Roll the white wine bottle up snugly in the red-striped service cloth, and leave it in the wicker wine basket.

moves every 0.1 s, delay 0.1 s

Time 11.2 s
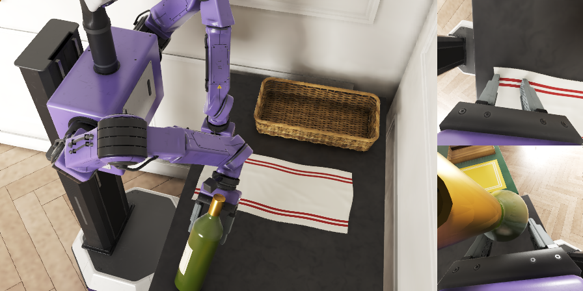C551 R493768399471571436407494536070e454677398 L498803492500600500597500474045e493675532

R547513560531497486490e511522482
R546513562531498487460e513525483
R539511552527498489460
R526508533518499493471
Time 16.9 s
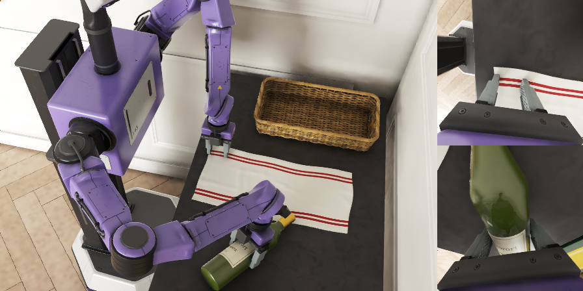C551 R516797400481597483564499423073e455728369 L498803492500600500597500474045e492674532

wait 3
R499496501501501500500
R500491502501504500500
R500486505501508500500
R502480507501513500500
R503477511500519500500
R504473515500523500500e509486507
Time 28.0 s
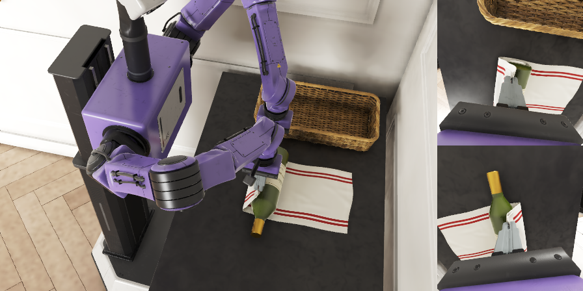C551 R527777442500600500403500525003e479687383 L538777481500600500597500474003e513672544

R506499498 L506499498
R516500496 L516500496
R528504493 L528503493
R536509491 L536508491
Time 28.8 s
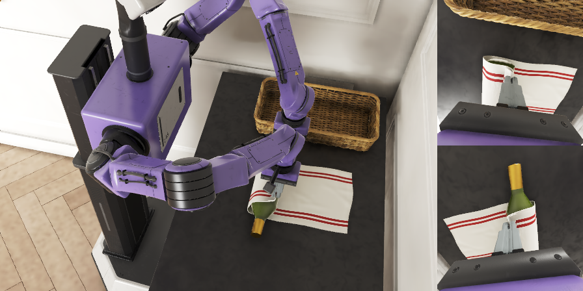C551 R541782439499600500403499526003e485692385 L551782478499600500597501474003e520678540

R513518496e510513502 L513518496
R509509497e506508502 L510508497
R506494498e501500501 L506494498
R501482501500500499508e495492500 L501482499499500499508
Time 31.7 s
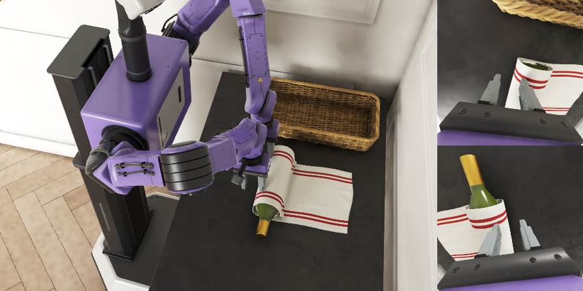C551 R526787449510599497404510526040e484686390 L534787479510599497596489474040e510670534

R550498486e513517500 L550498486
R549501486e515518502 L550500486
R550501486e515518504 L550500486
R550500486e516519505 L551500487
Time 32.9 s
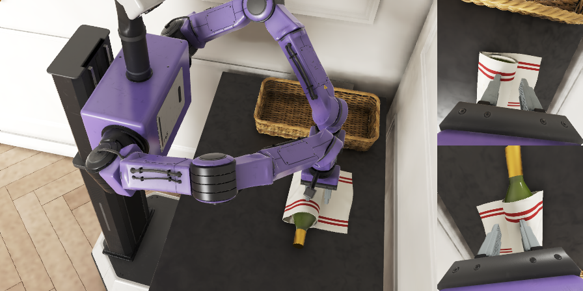C551 R569784437509600497404509526041e498702396 L578784467510599497596490474040e529690529

hold
hold
R502506500
hold
hold
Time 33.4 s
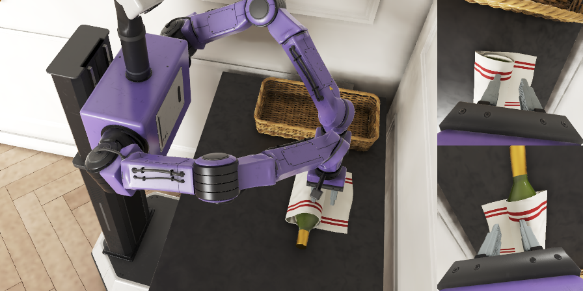C551 R572784436509600497404510526040e499703397 L581784467510599497596490474040e530692528

R496497501499500498500e495496494 L496497501500500498500
R490490503499500495500 L490490503499500496500
R478486506497500489500 L478486506497500489500
R466485510496500483500 L465485509495500484500
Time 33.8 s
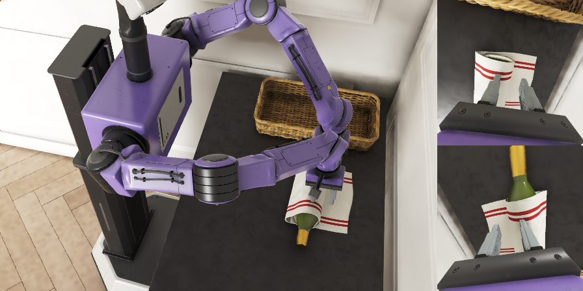C551 R571783436511599496404512526041e498703396 L580783467512599497596488474041e529691529

R457491513495500481500 L456491512495500481500
R456501512496500483500e475465496 L456501512495500483500
R464512510497500489500e485479500 L464513511497500489500
R473521507 L474522509
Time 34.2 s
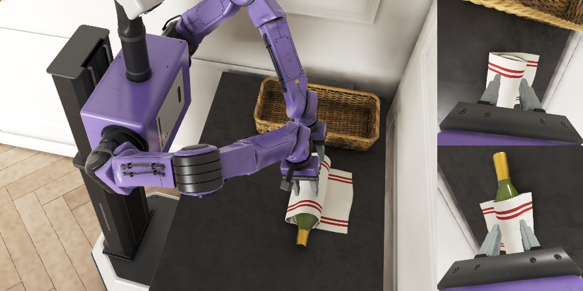C551 R559780440530595492408531525041e490691393 L567780470530595492592468476041e518677530

R479526506 L480526507
R484526505 L484526505
R496517501 L496517502
R511507497 L512506497
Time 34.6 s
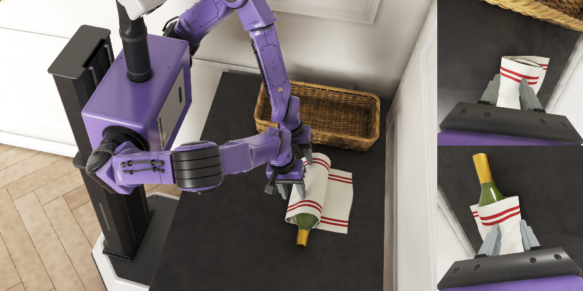C551 R552788441533594491409534524041e489689394 L561788472533594491591466476041e512674523

R530498491 L529497492500500500500
R542495488500500500500e511517498 L543494488
R550496486e514522499 L550496486
R553497485e516525501 L553497485
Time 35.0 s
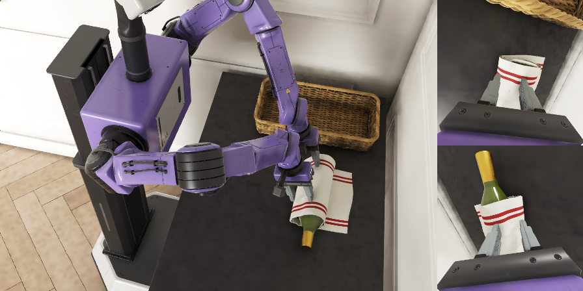C551 R560787439533594491409534524041e491691394 L569787470533594491591466476041e516676524

R554495485e517525504 L554495486
R554492485 L554492486
R554489485 L554489486
R553490485 L553490486
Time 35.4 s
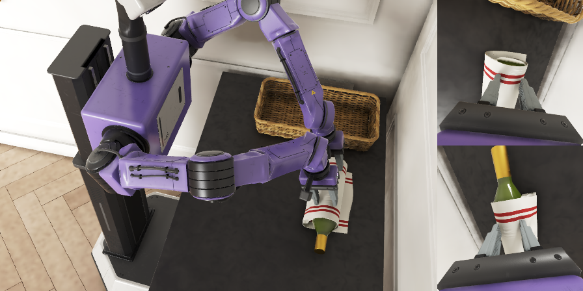C551 R577785435533594491409534524041e496698395 L585785465533594491591466476041e524685525

R554495485 L554495486
R554498485 L554499486
R547503486 L547503488
R538505489 L538505490
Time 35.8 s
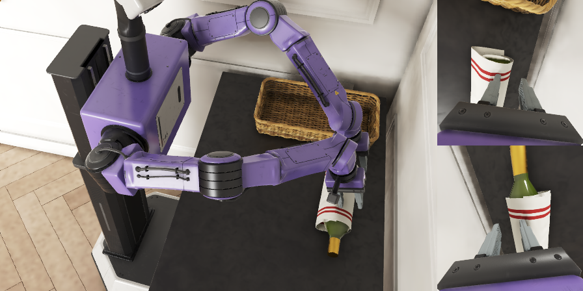C551 R592782431532594491409534524040e501706400 L601782461533594491591466476040e531695523

R523499491 L524502494
R508490492e500503499 L512495496
R489481486500500500500e490486480 L499489493499501501500
R472477478 L488484488499501503510
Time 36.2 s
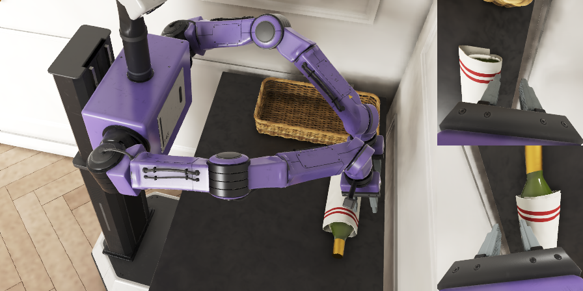C551 R599781427532594491409534524041e504711404 L609782459532594491591467476041e533703519

R459480470 L479487483499501505500e498497497
R453485466501500501500 L475494479499501507517
R451489464 L473500477499501508500
R451490465501500502500 L473502477498501508513
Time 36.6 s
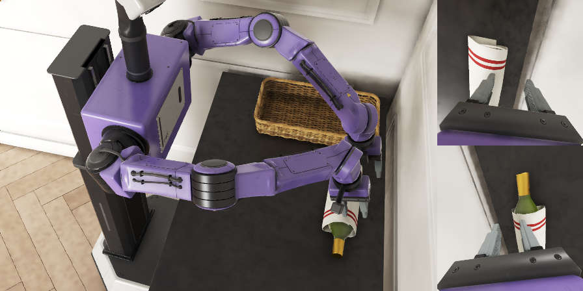C551 R588775419533594491409534525041e497704393 L603779454527596490592471475063e533702519

R450490464 L473502477498501508500
R451489466500500503500e459486461 L473502479498501508519
R457491470 L476502481499501507500
R465493476 L481503485499501506500
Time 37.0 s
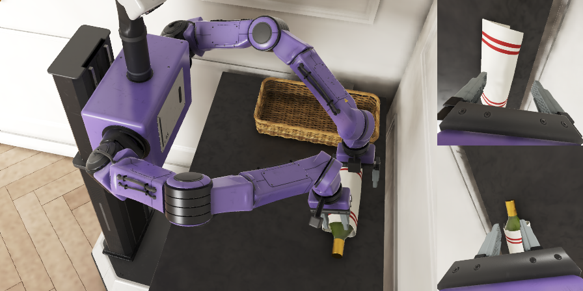C551 R574772408531595491409532525041e485697380 L595779447519597488594478475094e532703516

R478497484 L488502490
hold
hold
hold
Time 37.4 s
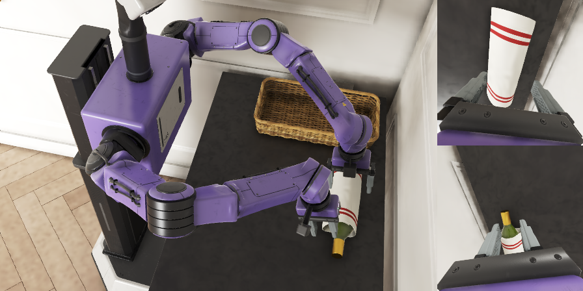C551 R567771403530595491408531524041e477696373 L591780444515598487595482474094e532704514

hold
R497499493 L498508500
R494498486 L496517500500500501500
R490497475 L495528499
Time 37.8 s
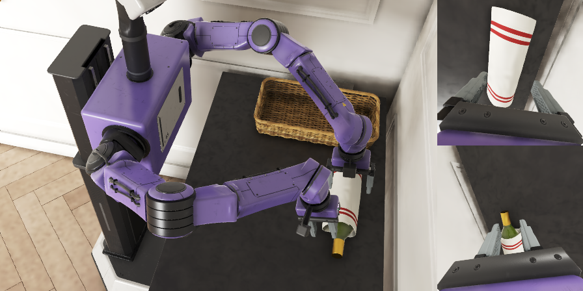C551 R566771402530595491408531524041e477696373 L591781444515598487595482474094e532704514

R488496467 L497533498
R486496460e475508479 L500536497
R485495458 L503536496
R485495457 L504532496
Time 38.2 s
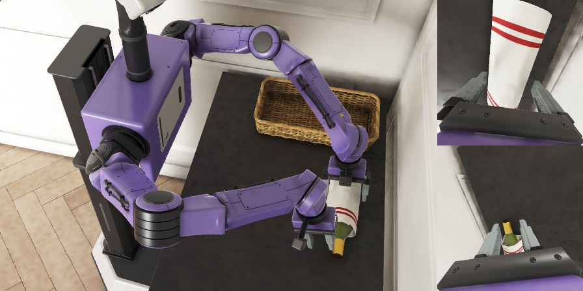C551 R563769392530595491408531524041e471696368 L590790443514598487595483474094e532708513

R485495457 L503527496
R484495457 L503519498
R484495458 L502513499
R486496464
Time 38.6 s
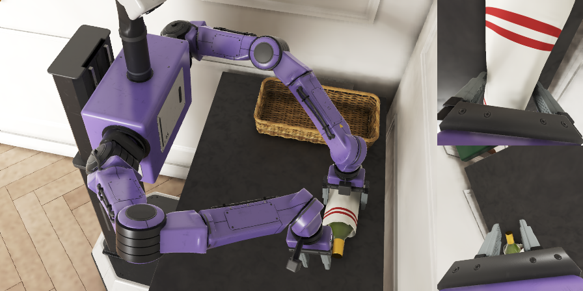C551 R558768379530595492408531524041e463699362 L591799442514598487595483474094e533715510

R489497471e484510490 L500504500500500500460
R493498481 L500501500500500500460
L500501500500500500460
hold
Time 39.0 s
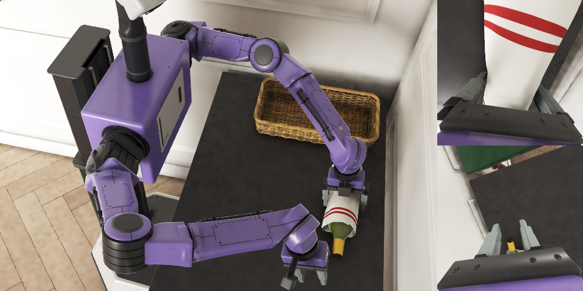C551 R555767370530595492408531524041e457702359 L591800442514598487595483474094e533716509

hold
hold
L500500500500500500460
L500500500500500500490
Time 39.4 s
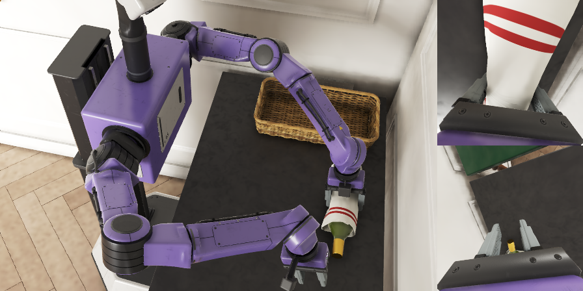C551 R555767370530595491408531524041e457702359 L591800442514598487595483474080e533716509

L500500500500500500490
L500500500500500500490
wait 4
L500497500498500494500
L501495500497500488500
L501492500495500482500
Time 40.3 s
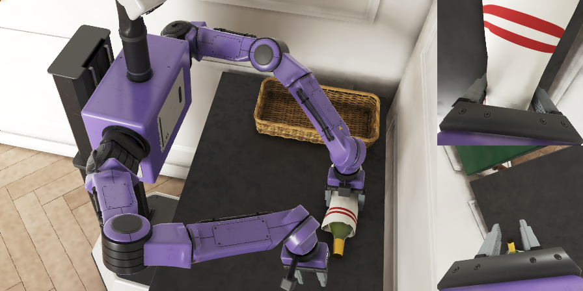C551 R555767370530595491408531524041e457702359 L591800442516598486595481474080e533716510

L501489500494500480500e489462503
L501488501494500481500
L500488501495500483490
L501488501496500487490
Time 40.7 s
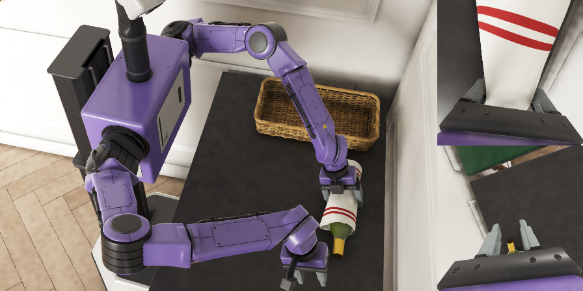C551 R555767370530595491408531524041e457702359 L591797442538591481588459476076e529702510

L501484501497500490490
L500480501498502494490
L498478501499504496500
L496477502499508498500
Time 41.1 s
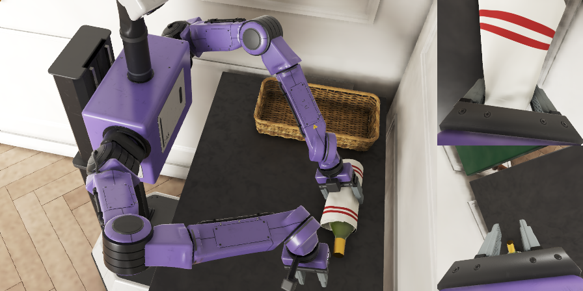C551 R555767369529595491408531525041e457702359 L592794442544587479584451476076e525698508

R499499501 L495475502499512499500
L494469505499518499500
L493468507499522499500
L492467510500527499500
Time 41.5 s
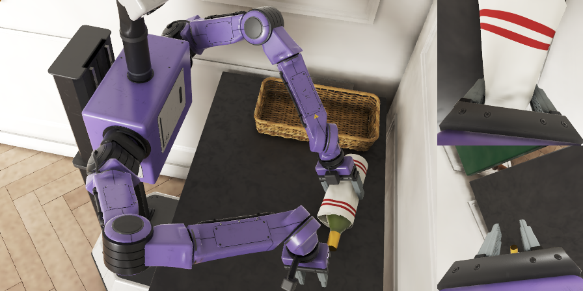C551 R555767369529595491408531524041e457702359 L591788443542587473580451466076e526694514

L491469512500531500500
L491470515500534500500
L490471518499537500500
L490473521498539500500
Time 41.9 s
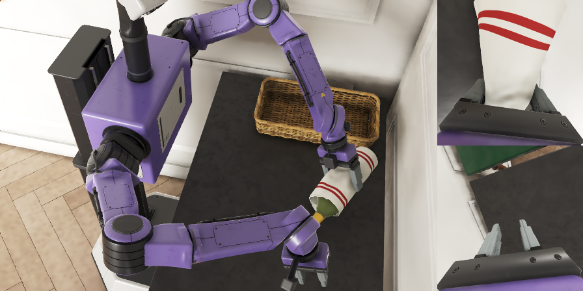C551 R555767370529595491408531524041e457702359 L588780446530587462565452442076e531694530

L490474524498540499500
L489477525498540499500
L489479526499540499500
L490482525499538500500
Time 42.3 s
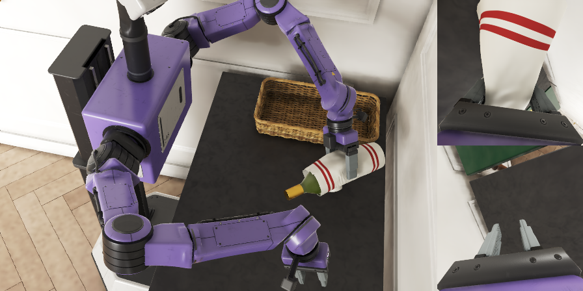C551 R555767370529595491408531524041e457702359 L585773453512587452536451421076e536702547

L490485524499537500500
L491488522499533500500
L491490520499530500500
L492492518499526500500
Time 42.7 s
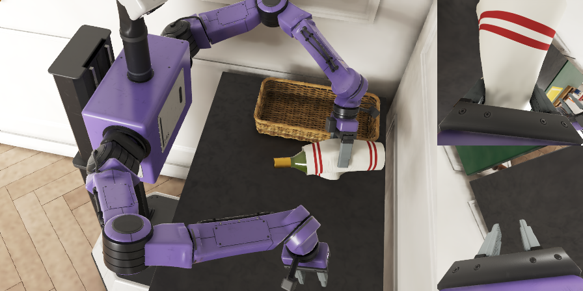C551 R555767370529595491408531524041e457702359 L583770460494587451504451413076e537709555

L493493515499521500500
L494495512499516500500
L496495509499511500500
L497496506
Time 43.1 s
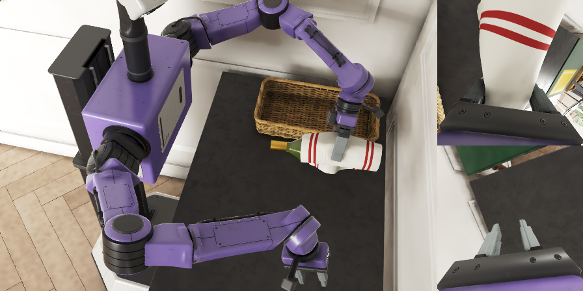C551 R555767370529595491408531524041e457702359 L581769465483586453485450415076e538712556

L498496504
hold
hold
hold
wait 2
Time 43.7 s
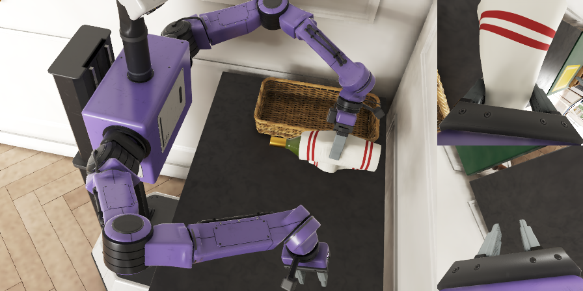C551 R555767370529595491408531524041e457702359 L581769466481586453481450415076e538713556

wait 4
Le499492496
Le496481492
Le494471488
L499496501500500500500e492462482
Le488452476
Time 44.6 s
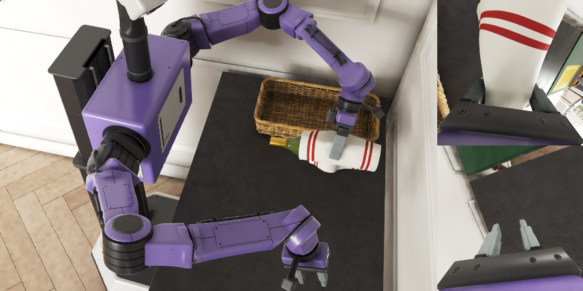C551 R555767370529595491408531524041e457702359 L581769466481586453481450415076e538712556

Le485447472
Le486460474
L501494503e488470478
Le491480483
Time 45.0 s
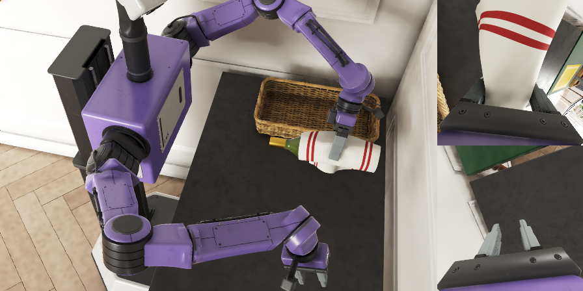C551 R555767369530595491408531525041e457702359 L580769465481587454481451415076e535699549

hold
hold
hold
hold
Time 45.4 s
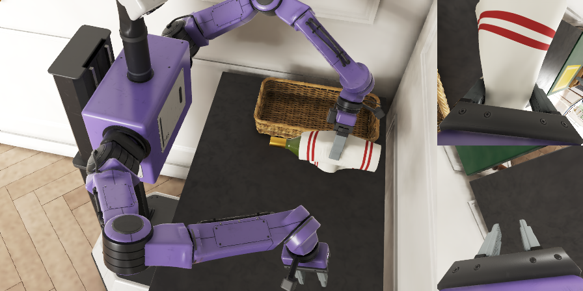C551 R555767370529595491408531524041e457702359 L581769466481587454481451415076e532694545

hold
hold
hold
L500495513501500500500
L501495527503500499500
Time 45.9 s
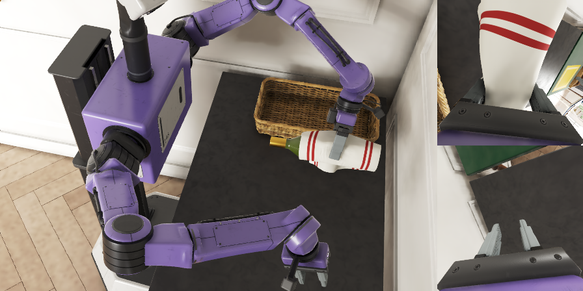C551 R555767370529595491408531524041e457702359 L581769466481587454481451415076e532694545

L503496548506500499500
L504496564508500498500
L505496575510500498500e486486532
L505497578510500498500e485487532
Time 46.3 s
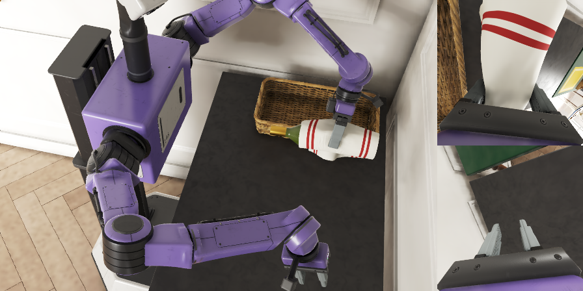C551 R555767370529595491408531524041e457702359 L582769480482590459481456412076e531692551

L505500578510500498500
L505507574509500498500
L505522560507500499500
L505536544505501499500
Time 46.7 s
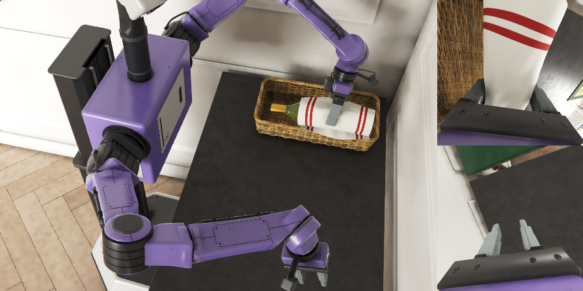C551 R555767370530595491408531524041e457702359 L584772505485594470480467408076e525689563

L504543532505501499500
L505543527506500499500
L505536526509500498500
L504529525511500497500
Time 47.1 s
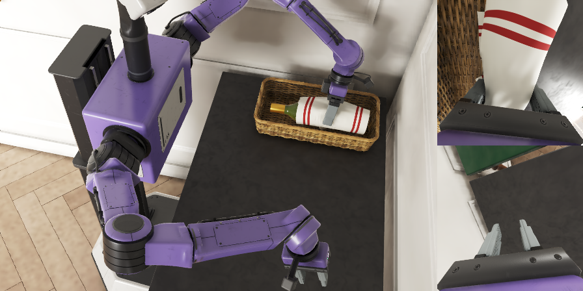C551 R555767370529595491408531524041e457702359 L585784514485595474480472406076e527693565

L503522521512500497500
L503516517512500497500
L502511512510500497500
L501506508507500498500
